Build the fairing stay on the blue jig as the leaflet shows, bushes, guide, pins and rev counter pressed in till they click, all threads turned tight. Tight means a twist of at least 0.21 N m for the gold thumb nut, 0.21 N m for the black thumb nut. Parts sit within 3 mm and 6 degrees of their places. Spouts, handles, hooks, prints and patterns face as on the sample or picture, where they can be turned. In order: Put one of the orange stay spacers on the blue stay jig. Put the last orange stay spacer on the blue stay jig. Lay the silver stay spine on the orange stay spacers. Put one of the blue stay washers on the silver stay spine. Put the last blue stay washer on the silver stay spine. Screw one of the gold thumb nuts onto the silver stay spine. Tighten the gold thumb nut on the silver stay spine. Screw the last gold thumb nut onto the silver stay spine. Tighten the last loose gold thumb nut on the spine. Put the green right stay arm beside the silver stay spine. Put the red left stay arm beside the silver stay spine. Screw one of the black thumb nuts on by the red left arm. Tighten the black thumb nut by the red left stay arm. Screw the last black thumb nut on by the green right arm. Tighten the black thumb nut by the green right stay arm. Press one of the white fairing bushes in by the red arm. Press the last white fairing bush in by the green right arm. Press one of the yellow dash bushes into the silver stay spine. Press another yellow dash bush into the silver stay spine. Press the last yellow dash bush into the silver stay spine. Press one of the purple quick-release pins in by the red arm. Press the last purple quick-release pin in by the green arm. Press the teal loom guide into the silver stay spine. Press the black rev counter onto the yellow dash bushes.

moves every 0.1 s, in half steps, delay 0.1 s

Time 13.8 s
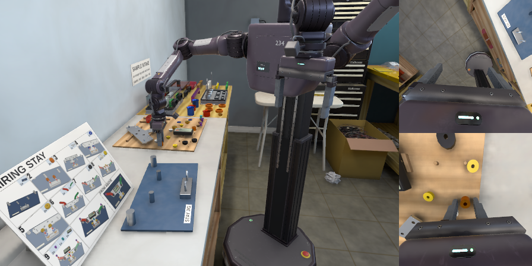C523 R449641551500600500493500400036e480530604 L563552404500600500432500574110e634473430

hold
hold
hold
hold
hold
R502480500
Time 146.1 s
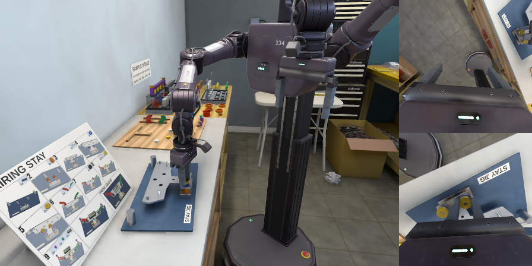C523 R486629444500600500450500413027e493535514 L563552403500600500432500574110e634473430

R503500505500610500500e507504495
R503500505500610500500e507504495
R503500505500610500500e507504495
R503500505500610502500e507504495
R501500504500610502500e507502493
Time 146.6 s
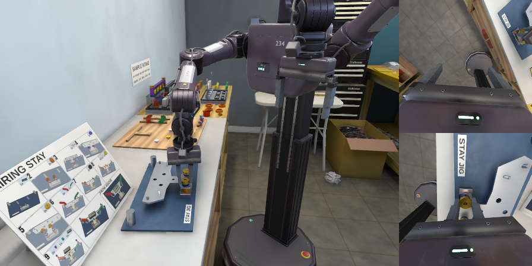C523 R487629444500600500400500499027e493535514 L563552403500600500432500574110e634473430

R501500504500610500500e509504494
R501500504500608500500
R501500504500608500500
R501500504500602500510
R501500504500564500500
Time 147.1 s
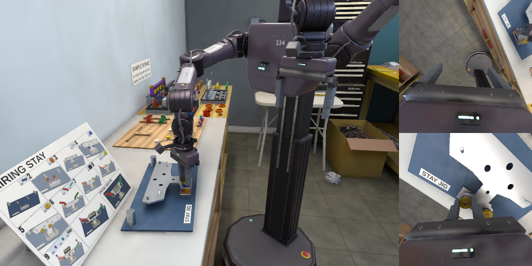C523 R487629444500600500448500585027e493538514 L563552403500600500432500574110e634473430

R501498504500524500500
hold
hold
hold
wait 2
R501498504500454500500e506488491
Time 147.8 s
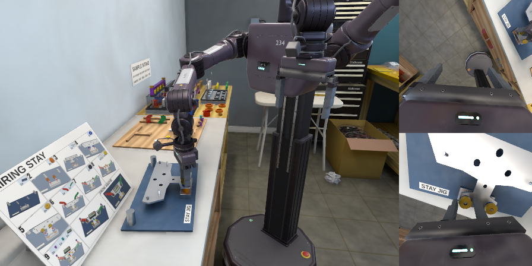C523 R487629444500600500465500594037e493539515 L563552403500600500432500574110e634473430

R501498504500406500500
R502498502500390500500e507468485
R501498504500390500500
R499496506500390500500
R499498504498392500500
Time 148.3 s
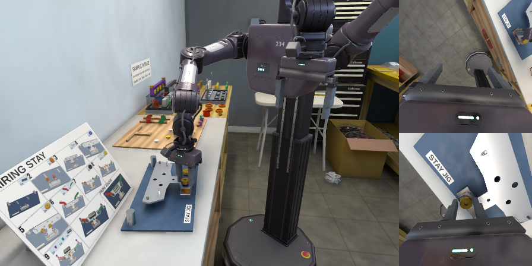C523 R487629444500600501410500543037e493533513 L563552403500600500432500574110e634473430

R501500504498390500500
R501498504500390500500
R501498504500390500500
R502498502500392500500e517474485
R499498504500390500500
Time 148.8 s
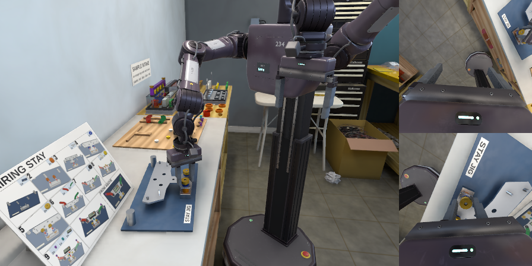C523 R487629444500600500417500444037e494527512 L563552403500600500432500574110e634473430

R501498504500390500500e510494490
R501498504500390500500e505508495
R499498506500392500500e504510499
R499498504498392500500
R499500504498390500500e505500497
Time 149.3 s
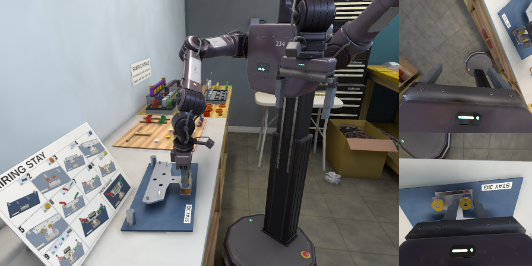C523 R487629444500600501507501400037e495524511 L563552403500600500432500574110e634473430

R501498504500388500500e505510495
R501498504500390500500e505508495
R501498504500390500500e505504493
R501498504500390500500e505508495
R501500504500390500500e507506495
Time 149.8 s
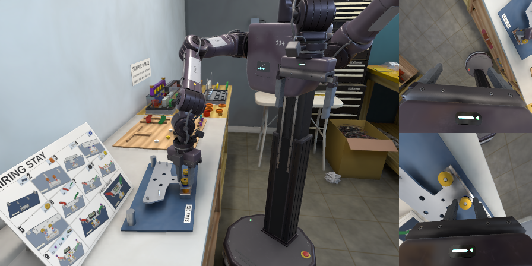C523 R487629444500600500590500456037e495524511 L563552403500600500432500574110e634473430

R499498504498390500500e502502498
R499496504498390500500e502504498
R501498504500390500500e505508495 Le492502497
R501500504500390500500e505504493
R501500504500396500463
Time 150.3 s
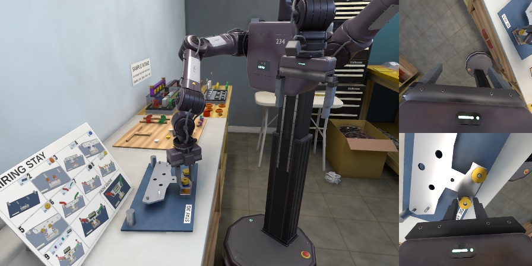C523 R487629444500600500583500555037e495524511 L563552403500600500432500574110e634472429

R500496502500430500500e510498492
R501498504500466500500
R501500504500494500500
R501500506500518500500
R501500506500556500500
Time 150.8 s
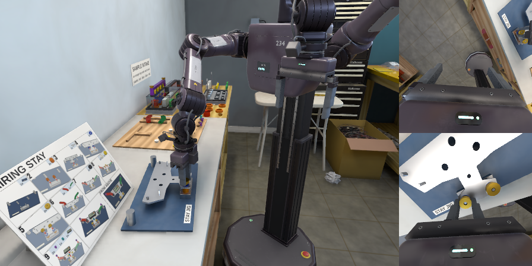C523 R487629444500600500543500590027e495523511 L563552403500600500432500574110e634473430

R501500506500592500500
R501500506500608500500
R501500506500612500500
R501500506500612500500
R501500506500610500500
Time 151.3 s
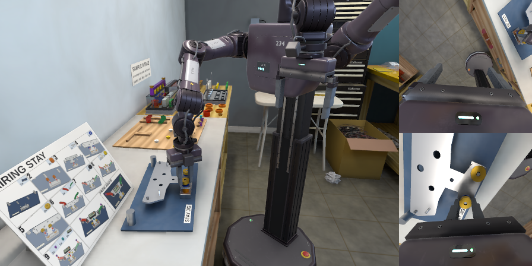C523 R487629444500600500595500532027e494528512 L563552403500600500432500574110e634473430

R503500507500612500500
R503500507500612500500
R503500507500610500500
R503500507500610500500e507512495
R503500507500610500500e507502493
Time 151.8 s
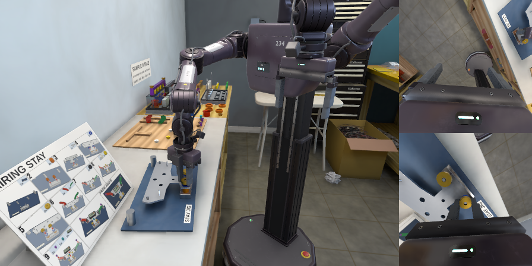C523 R486629444500600500575500434027e493535514 L563552403500600500432500574110e634473430

R503500507500610500500e507502493
R503500505500610500500e509504494
R503500505500610500500e509504494
R503500505500610500500e509504494
R503500505500610500500e507504493
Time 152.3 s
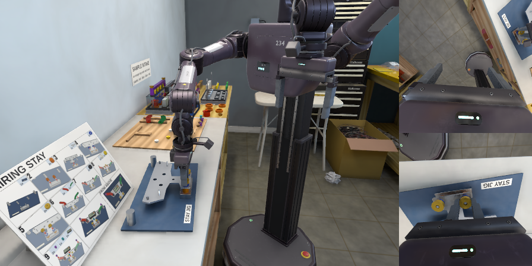C523 R486629444500600500480500402027e493535514 L563552403500600500432500574110e634473430

R503500505500610500500e507504493
R503500505500610500500e507506493
R504500503500610500500e510504492
R504500503500610500500e510500492
R504500503500610500500
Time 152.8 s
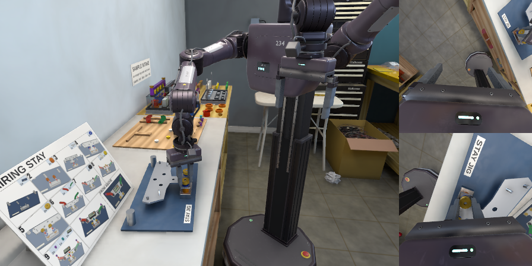C523 R486630444500600500405500467027e493536514 L563552403500600500432500574110e634473430

R502500502500610500500e511508494
R502500502500610500500e509498494
R502500502498610500500
R502500502498610500500
R502500502498604500510e507516497
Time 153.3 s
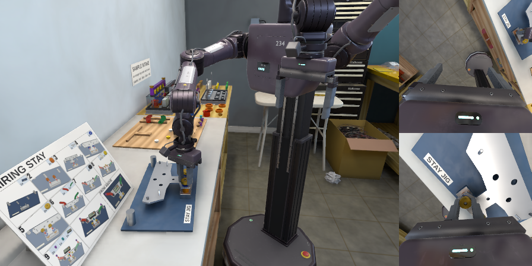C523 R487630444500600500424500565027e493537514 L563552403500600500432500574110e634473430

R501500504498566500500
hold
R499498504500504500500
hold
hold
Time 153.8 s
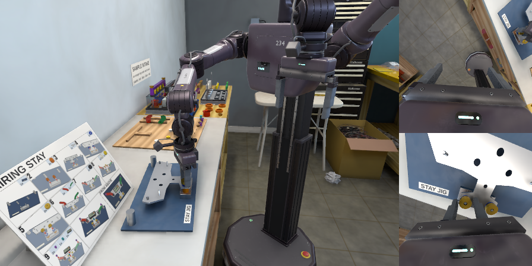C523 R487630444500600500465500594037e494539514 L563552403500600500432500574110e634473430

hold
hold
hold
R501498504500452500500
R501498504500406500500
R501498504500392500500
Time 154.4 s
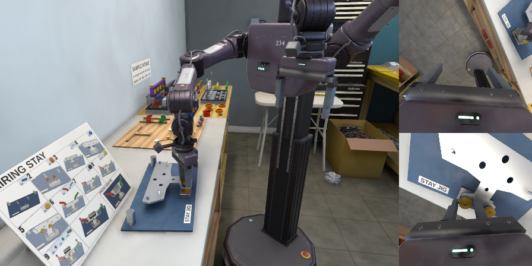C523 R487630444500600500443500582037e494538514 L563552403500600500432500574110e634473430

R501500504500392500500
R501498504500390500500e506478489
R501498504498390500500
R501498504500390500500
R501498504500390500500e511476486
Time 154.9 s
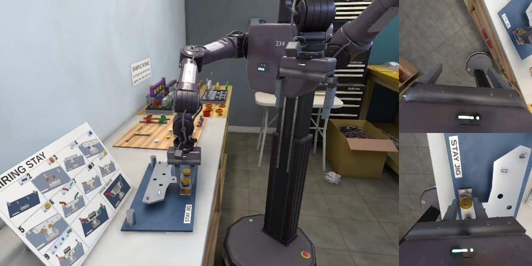C523 R487630444500600500400500493037e493533513 L563552403500600500432500574110e634473430

R502498502500390500500
R499498504500390500500
R501498504500390500500
R501498504500390500500
R501498504500390500500e508496491
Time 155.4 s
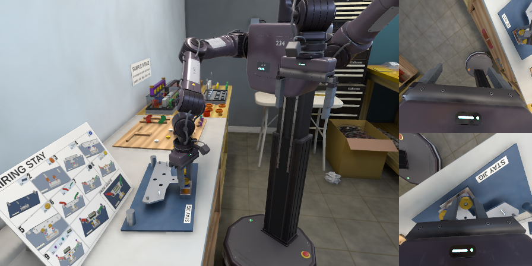C523 R487630444500600500456500410037e495526511 L563552403500600500432500574110e634473430

R499498504500392500500e507506497
R499498504500392500500e505506495
R499498504500390500500e505506495
R501498504500390500500e505506497
R501498504500390500500e505502495
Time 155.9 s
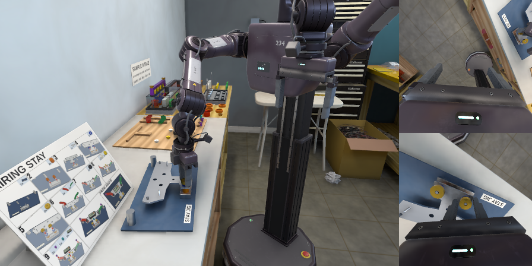C523 R487630444500600501556501417037e495524511 L563552403500600500432500574110e634473430

R502498502500390500500e507504495
R502498502500390498500e507504493
R501498504500390498500e507506497
R499498506500390500500e504508499
R499500506498390500500e500506498
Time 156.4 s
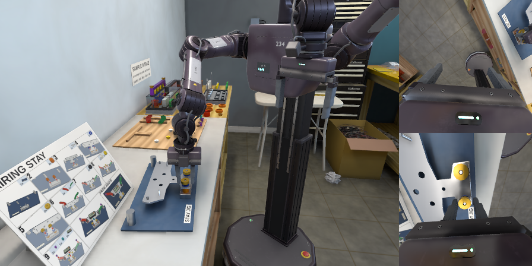C523 R487629444500600500600500506037e495524511 L563552403500600500432500574110e634473430

R501500504500390500500e505504493
R500498502500390500500e510502492
R502498502500396500463e507502493
R501498504500430500500
R499498506500466500500
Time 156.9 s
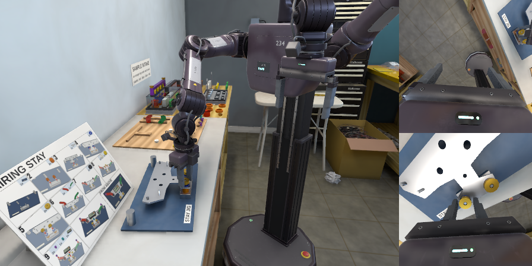C523 R487630444500600500550500587037e495524511 L563552403500600500432500574110e634473430

R501498504500494500500
R501498504500516500500
R501498504500556500500
R501498504500592500500
R501498504498608500500
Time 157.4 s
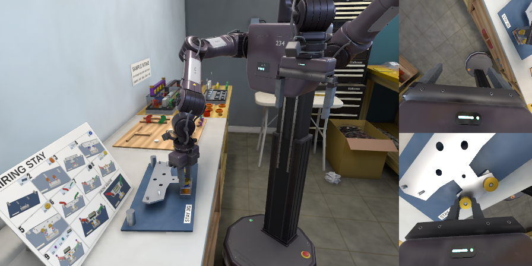C523 R487630444500600500567500575027e495524511 L563552403500600500432500574110e634473430

R501498504498610500500
R501498504498610500500
R501498504498610500500
R503498505498610500500
R503498505500610500500
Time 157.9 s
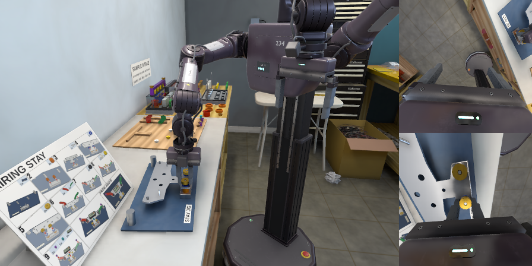C523 R486630444500600500598500480027e494532513 L563552403500600500432500574110e634473430

R503498505500610500500
R503498505500610500500e509512497
R503498505500610500500e507502495
R503498505500608500500e507500495
R503498505500608500500e507502495
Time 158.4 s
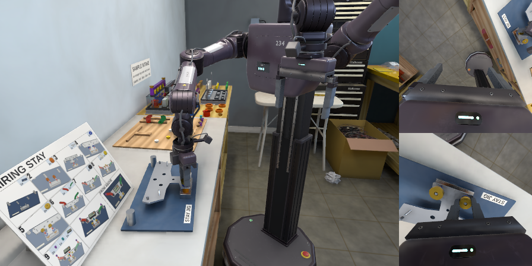C523 R486630444500600500532500405027e493536514 L563552403500600500432500574110e634473430

R503498505500610502500e507502493
R503498505500610500500e507502493
R503498505500610500500e507502493
R503498505500610500500e507504493
R503498505500610500500e509504494
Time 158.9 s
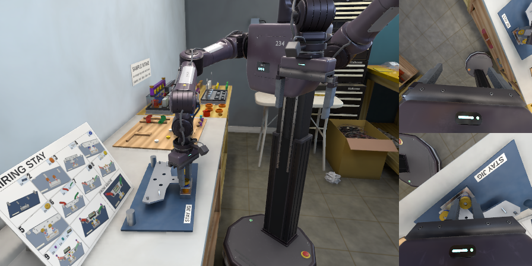C523 R486630444500600500434500425027e493536514 L563552403500600500432500574110e634473430

R503498505500610500500e510502492
R503498505500610500500e508500491
R503498505500610500500
R501498504500610500500e509508494
R501498504500610500500e510498492
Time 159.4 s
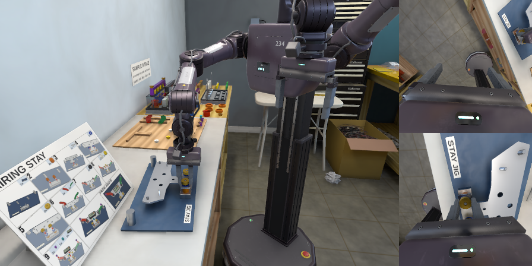C523 R487630444500600500402500519027e493537514 L563552403500600500432500574110e634473430

R501498504500610500500
R501498504500610500500
R501498504500604500510e509516497
R501498504500564500500
R501498504500524500500
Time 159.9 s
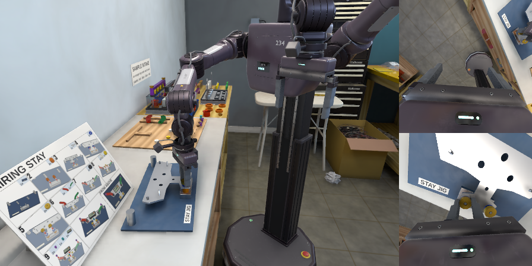C523 R487630444500600500461500592027e494539515 L563552403500600500432500574110e634473430

hold
hold
hold
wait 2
R501498504500452500500
R501498504500406500500
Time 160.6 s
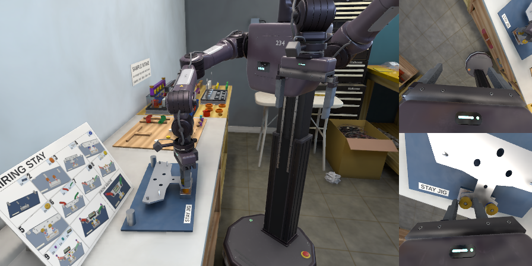C523 R487630444500600500465500594037e494539514 L563552403500600500432500574110e634473430

R501498504500392500500e506478491
R501498504498392500500
R501496504500390500500
R501498504500390500500
R502498502500390500500
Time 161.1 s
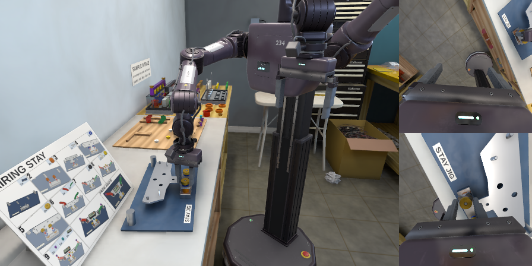C523 R487630444500600500403500524037e493534513 L563552403500600500432500574110e634473430

R501498504500390500500e509476485
R499498504500390500500
R499498506500390500500
R501498504500390500500
R501498504500390500500
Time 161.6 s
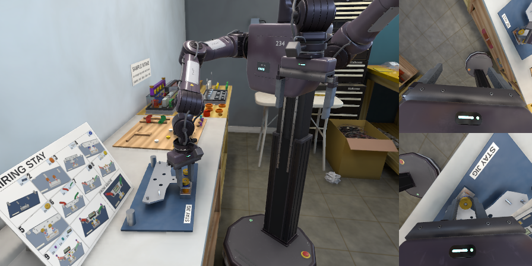C523 R487630444500600500430500428037e494528512 L563552403500600500432500574110e634473430

R501498504500392500500e510490492
R501498504500390500500e507502495
R499498504500390500500e505508497
R499498504498392500500e502504498
R501500504500390500500e505506495
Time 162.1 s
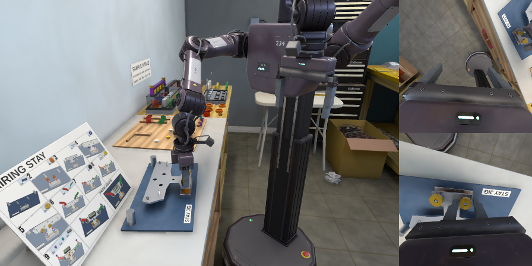C523 R487630444500600500527501404037e495524511 L563552403500600500432500574110e634473430

R499498504500390500500e507504495
R501498504500390500500e503506494
R499496504500390500500e505502495
R501500504500390500500e505504493
R501498504500390500500e505506497
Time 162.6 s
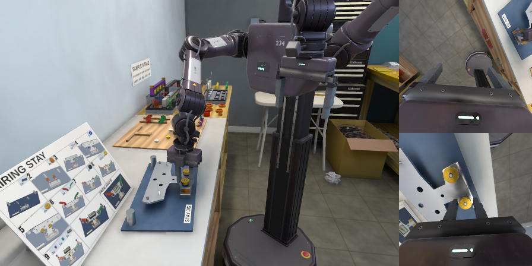C523 R487630444500600500597501475037e495524511 L563552403500600500432500574110e634473430

R501498504500390500500e505506497
R501500504500390498500e505508493
R499498504500390500500e505506497
R499498504500398500463
R501496504500430500500
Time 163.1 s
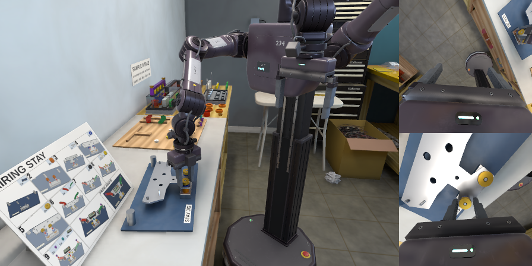C523 R487630444500600500570500571037e495524511 L563552403500600500432500574110e634473430

R501496504500466500500
R501498504500494500500
R502498502500516500500
R501498504500552500500
R501500504500586500500
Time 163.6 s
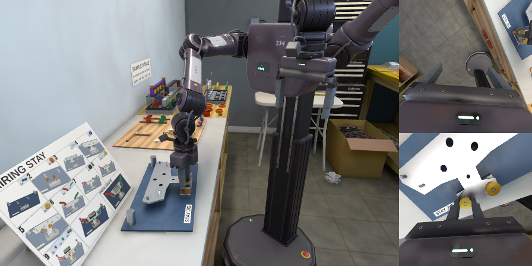C523 R487630444500600500547500588027e496523510 L563552403500600500432500574110e634473430

R501500504500600500500
R501500504498602500500
R501500504498602500500
R501500504500602500500
R501500504500602500500
